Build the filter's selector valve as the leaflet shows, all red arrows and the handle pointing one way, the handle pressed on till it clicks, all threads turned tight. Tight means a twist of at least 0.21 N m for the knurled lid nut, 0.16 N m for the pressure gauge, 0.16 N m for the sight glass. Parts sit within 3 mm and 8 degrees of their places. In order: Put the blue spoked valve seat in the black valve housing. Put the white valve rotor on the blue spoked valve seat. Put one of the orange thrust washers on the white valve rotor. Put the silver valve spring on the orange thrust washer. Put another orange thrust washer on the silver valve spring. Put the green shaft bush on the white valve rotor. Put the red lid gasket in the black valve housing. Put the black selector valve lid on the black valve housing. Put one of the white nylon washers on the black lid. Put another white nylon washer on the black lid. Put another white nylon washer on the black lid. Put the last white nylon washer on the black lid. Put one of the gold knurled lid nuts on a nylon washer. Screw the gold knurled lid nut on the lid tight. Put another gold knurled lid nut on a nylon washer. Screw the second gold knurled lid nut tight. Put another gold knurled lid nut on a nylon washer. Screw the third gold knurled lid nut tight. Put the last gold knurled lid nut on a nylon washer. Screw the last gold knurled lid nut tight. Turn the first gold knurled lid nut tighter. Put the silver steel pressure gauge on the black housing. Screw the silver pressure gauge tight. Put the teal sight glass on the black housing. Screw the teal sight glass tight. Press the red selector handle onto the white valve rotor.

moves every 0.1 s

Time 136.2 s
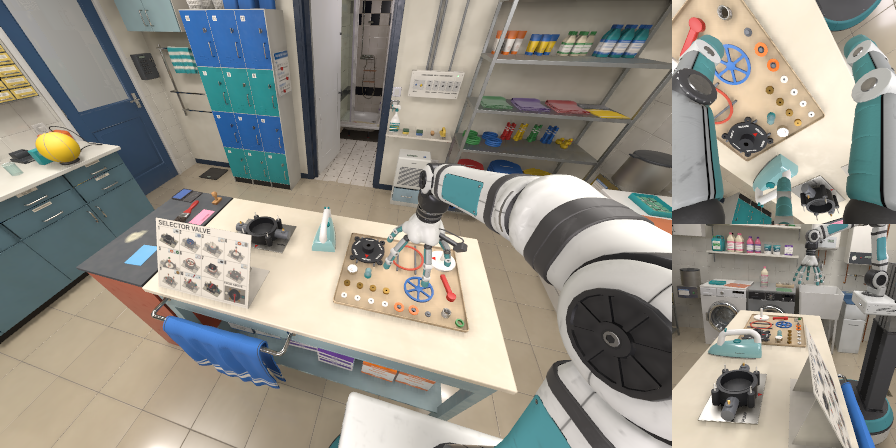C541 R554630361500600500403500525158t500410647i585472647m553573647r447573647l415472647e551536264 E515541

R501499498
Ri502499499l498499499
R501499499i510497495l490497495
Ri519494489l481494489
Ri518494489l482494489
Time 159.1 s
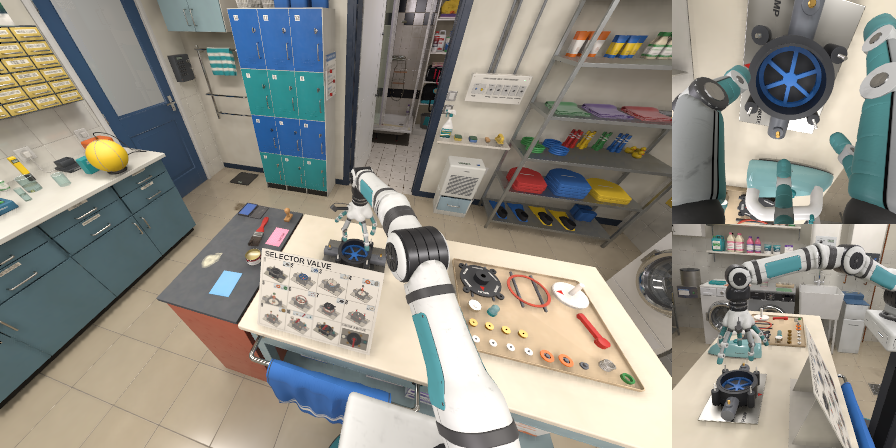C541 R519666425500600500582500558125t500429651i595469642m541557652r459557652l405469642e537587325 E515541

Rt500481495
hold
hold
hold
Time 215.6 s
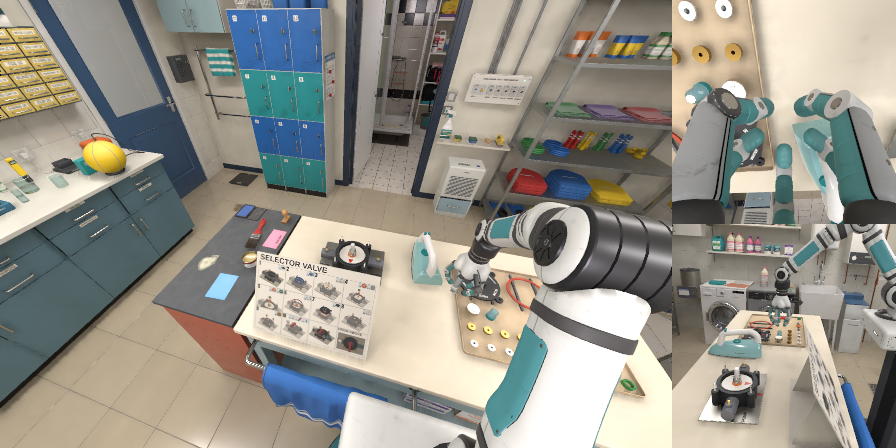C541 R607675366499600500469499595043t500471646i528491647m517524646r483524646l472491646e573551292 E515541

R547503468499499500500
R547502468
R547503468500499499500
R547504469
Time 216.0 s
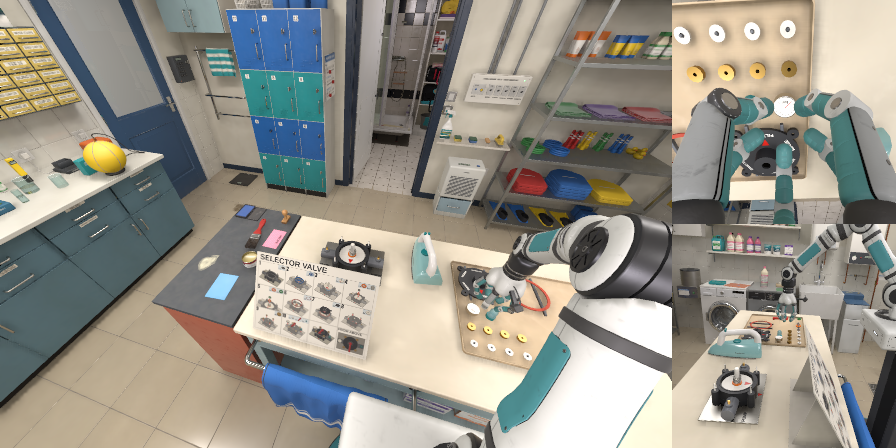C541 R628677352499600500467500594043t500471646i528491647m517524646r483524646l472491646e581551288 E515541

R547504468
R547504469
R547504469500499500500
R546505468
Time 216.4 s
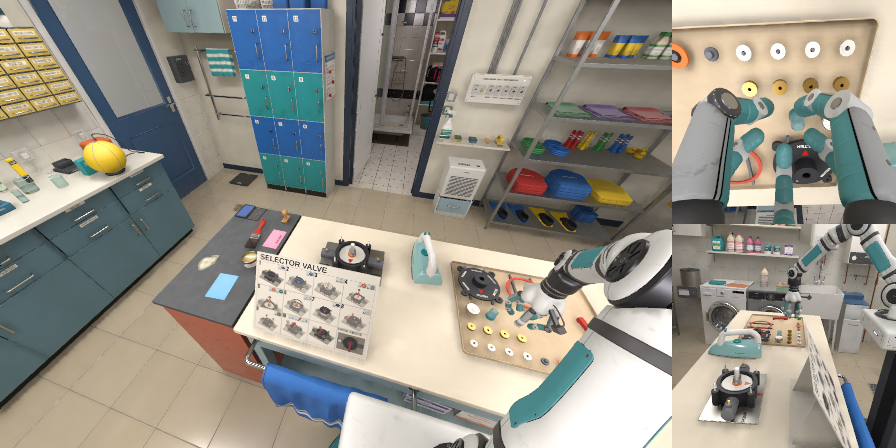C541 R648679340499600500467499594043t500471646i528491647m517524646r483524646l472491646e591554284 E515541

R546506468499499499500
R546509469
R545513470500499499500
R543518471
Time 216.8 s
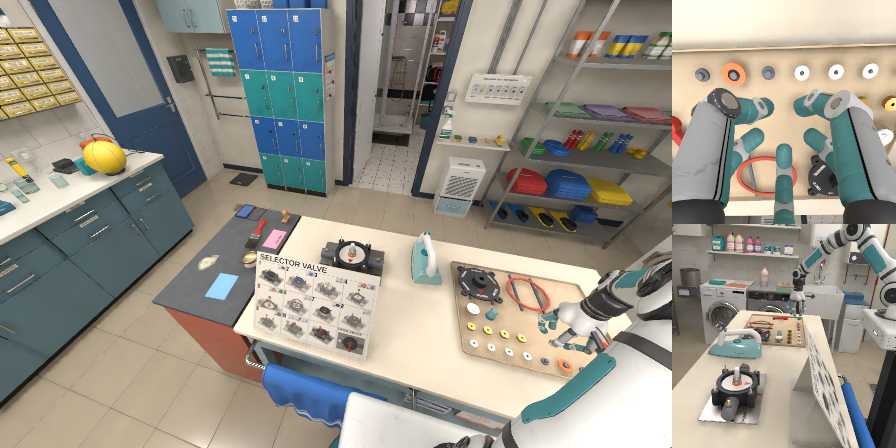C541 R668684327499600500465500594043t500471646i528491647m517524646r483524646l472491646e602559281 E515541

R540524473
R532531478
R523536484
R512533491
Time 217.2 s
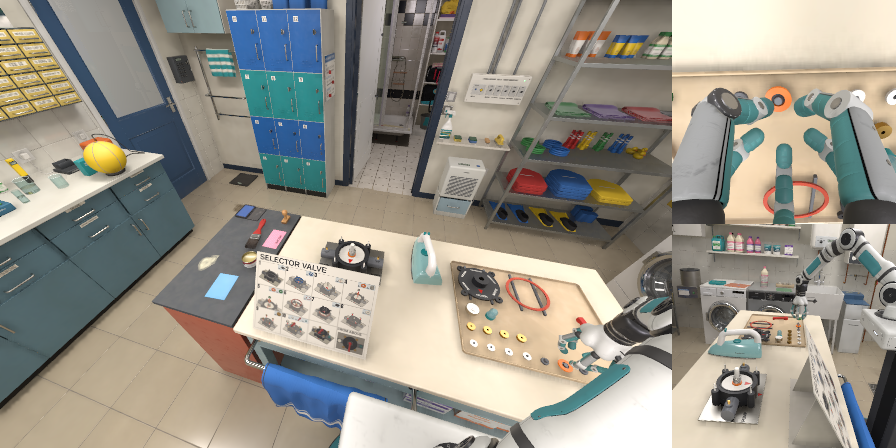C541 R683697318499600500465500594043t500471646i528491647m517524646r483524646l472491646e613570280 E515541

R503525496
R499512499
hold
hold
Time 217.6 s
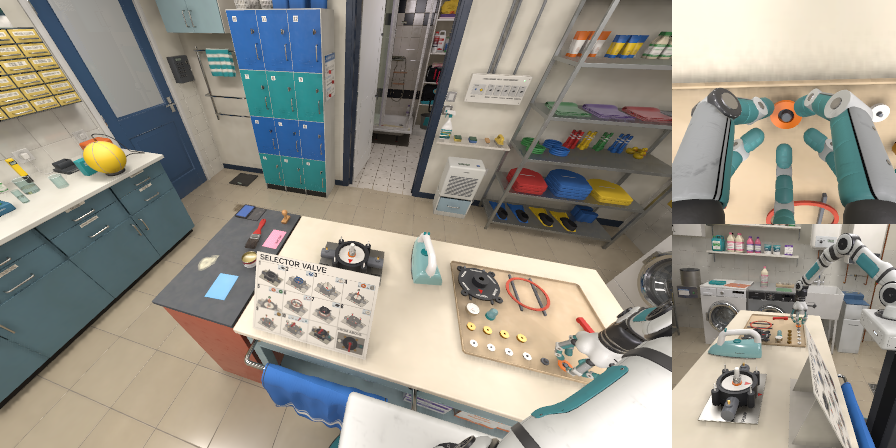C541 R684704317499600500465500594043t500471646i528491647m517524646r483524646l472491646e616574280 E515541

hold
hold
R498499500
hold
R498499500
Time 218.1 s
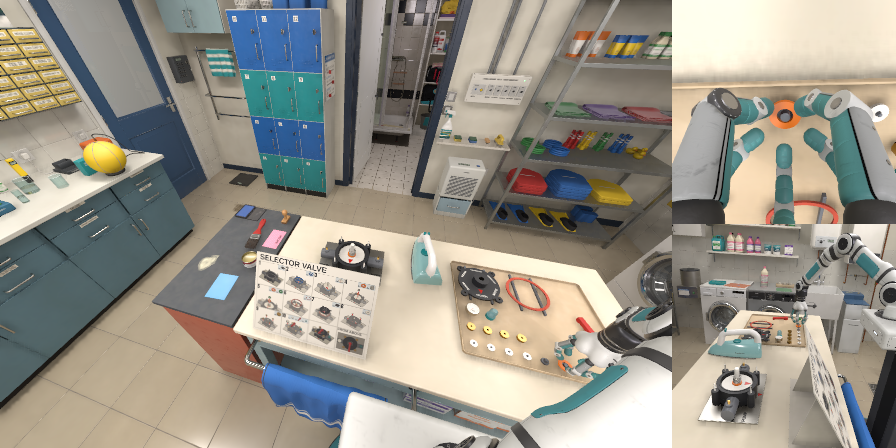C541 R684704317500600500465500594043t500471646i528491647m517524646r483524646l472491646e616574281 E515541

hold
hold
R498504500
R498511501
R498516501
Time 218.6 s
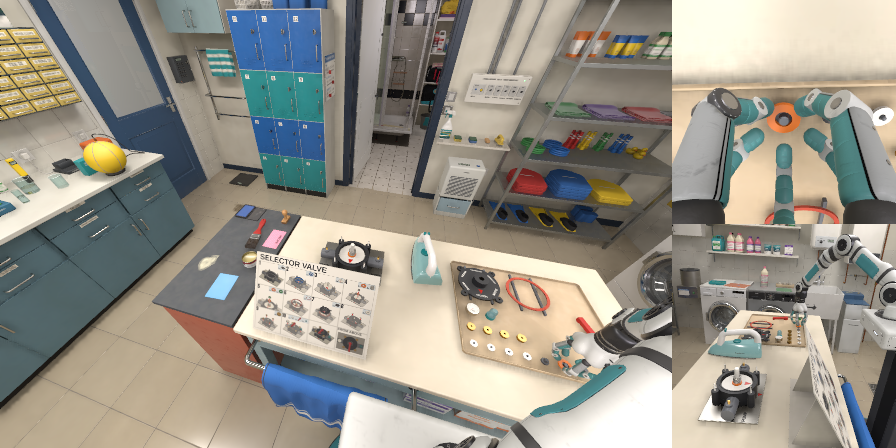C541 R683707317500600500465500594043t500471646i528491647m517524646r483524646l472491646e616576281 E515541

R498517501
R499510500
R499503499
R499499499
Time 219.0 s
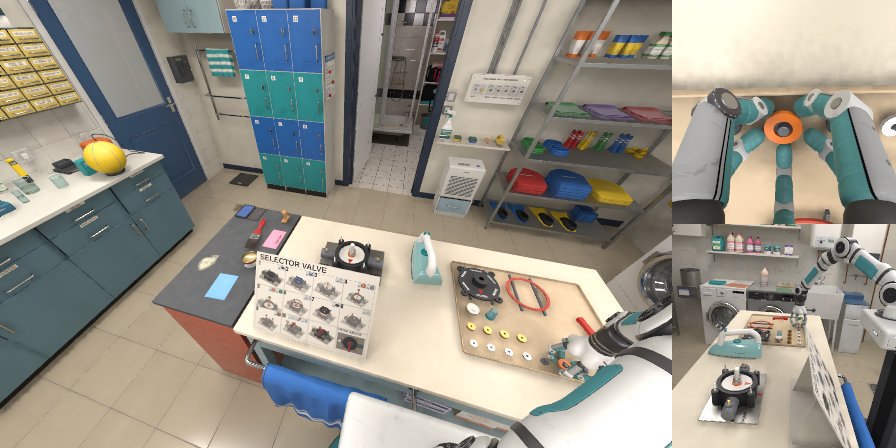C541 R683711317500600500465500594043t500471646i528491647m517524646r483524646l472491646e618579282 E515541

hold
Rt500501500i498501500m499499500r501499500l501500500
Rt500505500i495502500m498496500r503496500l504501500
hold
Rt500505500i495502500m497496500r503496500l504502500
Rt500505500i495502500m497496500r503496500l505502500
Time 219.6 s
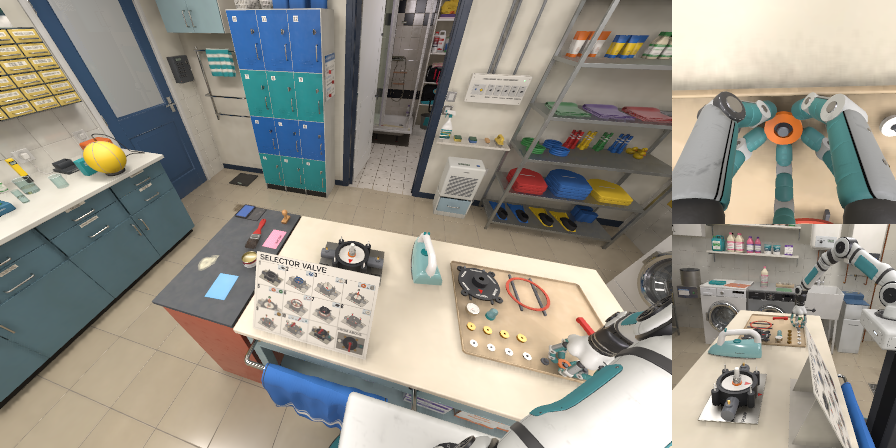C541 R683711317500600500465500594036t500475647i524492647m516521646r485521647l475492647e618579282 E515541

Rt500499500i499500500r500500499
Rt500501500i497501499m499499500r501498499l501500500
Rt500505497i492502496m496495497r505493496l506502497
Rt500511495i486504493m493490494r508488494l512504494
Rt500512494i483505491m491487492r510486492l516505492
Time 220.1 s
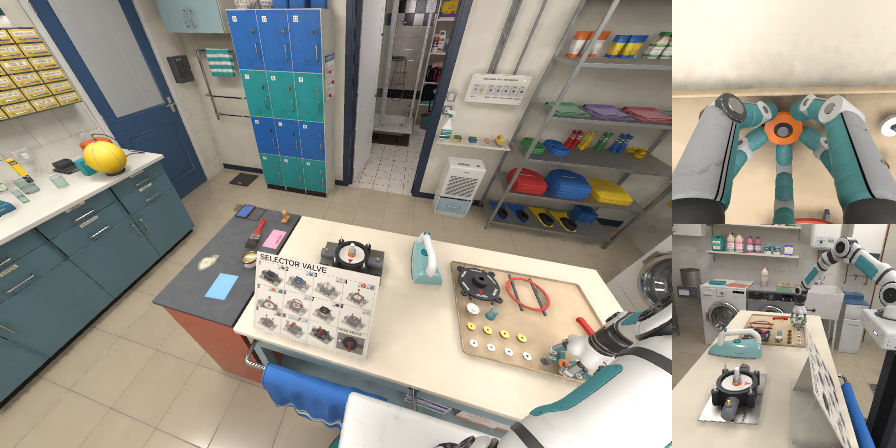C541 R683711317500600500465500594032t500476646i522492647m514519646r485521647l477493647e618579282 E515541

Ri485506492r510486492
Rl515504492
Rm492489493
hold
hold
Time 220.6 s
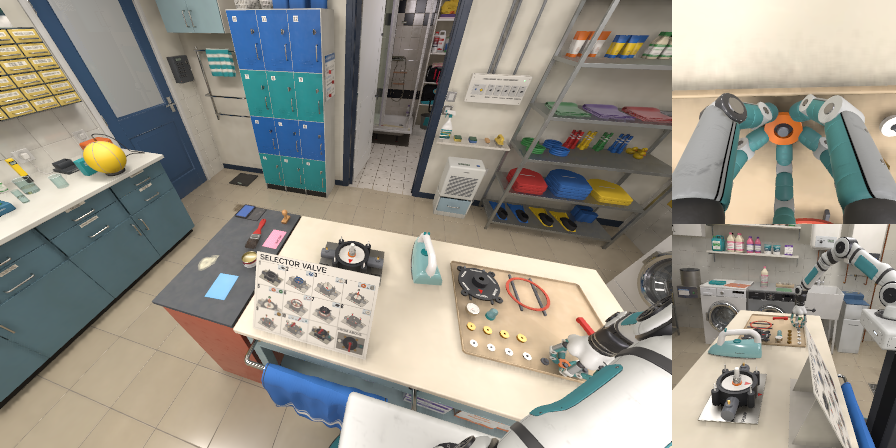C541 R683711317500600500465500594031t500477646i522493646m513518646r486520646l477493646e618579282 E515541

R499490499
R499481500
R497470501
R494464502
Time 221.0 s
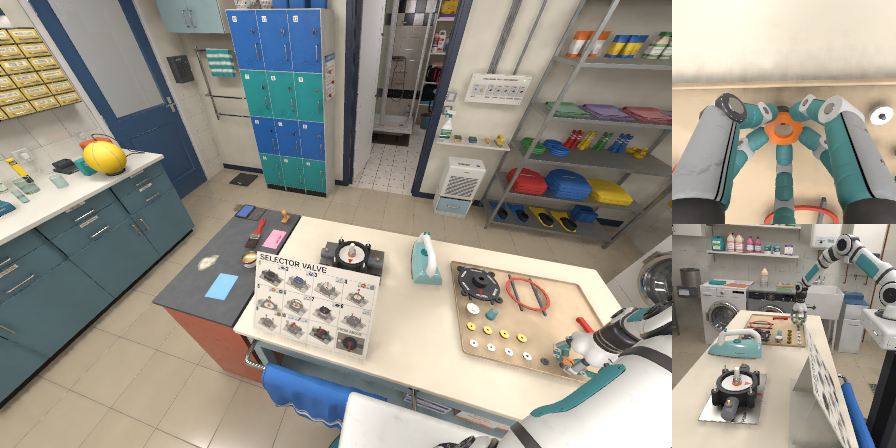C541 R683704318500600500465500594031t500477646i522493646m513518646r486520646l477493646e615574281 E515541

R487458507
R479457512
R471460518
R465466522
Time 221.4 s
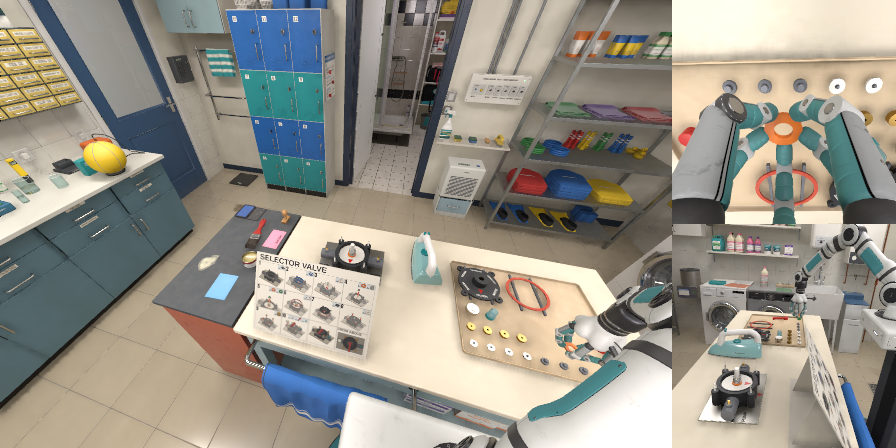C541 R675687323500600500465500594031t500477646i522493646m513518646r486520646l477493646e606563280 E515541

R460473525
R457479527
R455484528
R454487528
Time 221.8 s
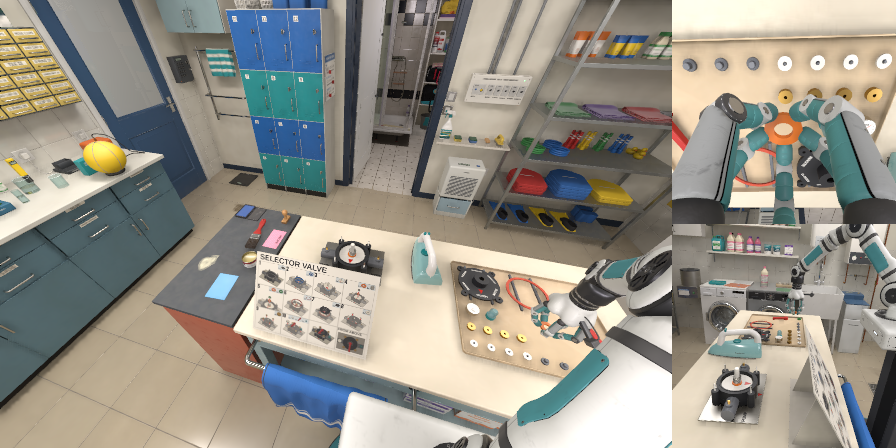C541 R657678334500600500465500594031t500477646i522493646m513518646r486520646l477493646e594554282 E515541

R453490528i486507493m492488493r509486492
R453492529
R454493529
R454493529
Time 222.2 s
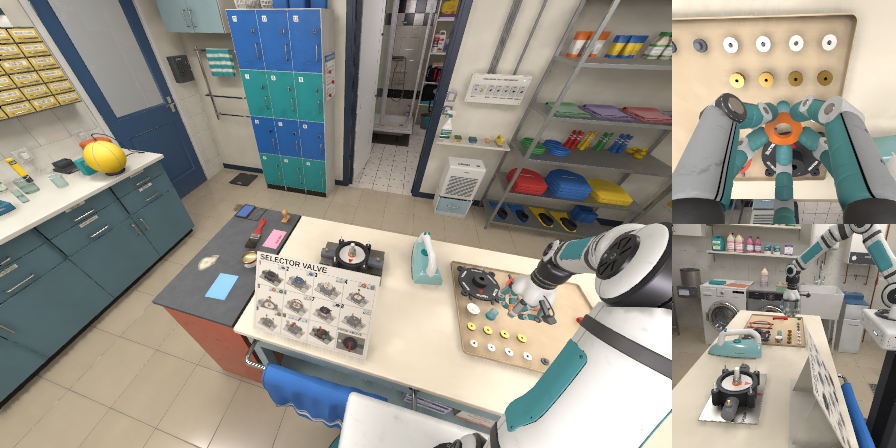C541 R637674347500600500465501594031t500477646i522493646m513518646r485520646l477493646e584551285 E515541

R454494529
R454493529
R454494529
R454494529
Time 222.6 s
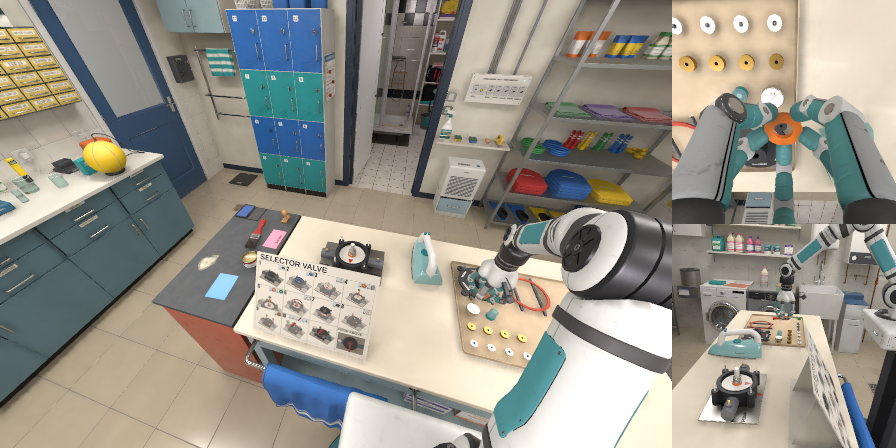C541 R617672360500600499465501594031t500477646i522493646m513518646r485520646l477493646e576549288 E515541

R454495529
R454495529
R454496529500501501500
R454496529
